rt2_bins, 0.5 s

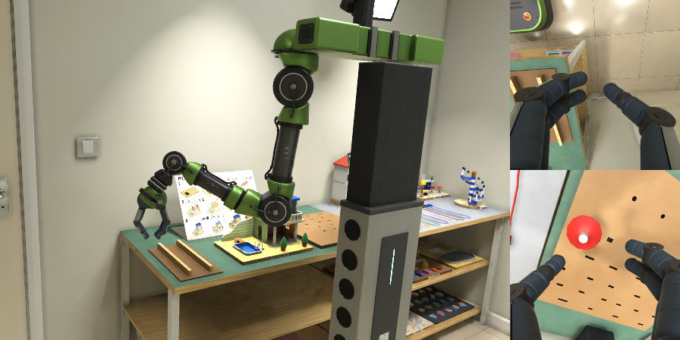R 492 -562 143, -2 1 -100, -52 85 2, 68, tips 0 -43 146, 12 41 146, -12 42 146. L 306 569 209, 0 0 -100, 17 99 0, 18, tips 0 18 146, 12 -17 147, -12 -17 147. Base. Camera -936 1049 680, 81 -56 -19, -56 -83 5

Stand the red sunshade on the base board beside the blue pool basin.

0 127 123 124 128 128 126 118 128 128 128 128 128 128 128 128 128 128 128 128 128 128 128 218 128 128 128 128 128 128 128 128 128 128 128 128
